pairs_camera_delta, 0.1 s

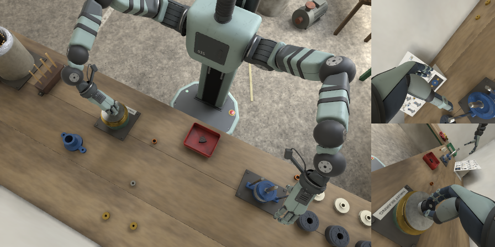R -299 -59 969, -2 38 92, 85 49 -18, 20, tips 11 24 104, 20 57 106, 3 55 104, -8 34 51. L 292 236 723, -2 38 93, 47 -81 34, 81, tips 13 10 103, 18 -89 104, 3 -89 105, -11 -90 102. Base. Camera 994, 3 -38 -92

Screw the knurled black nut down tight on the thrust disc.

R: position x=+0 y=+0 z=+0 rotation rx=-0.5 ry=+3.1 rz=+8.7 grip=-15 thumb thumb_x=+6 thumb_y=+30 thumb_z=-14 index index_x=-3 index_y=-20 index_z=-7 middle middle_x=+2 middle_y=-14 middle_z=-6 ring ring_x=+0 ring_y=+0 ring_z=-2 | L: position x=+0 y=+0 z=+0 | base forward=+0 left=+0 turn_left=+0.0
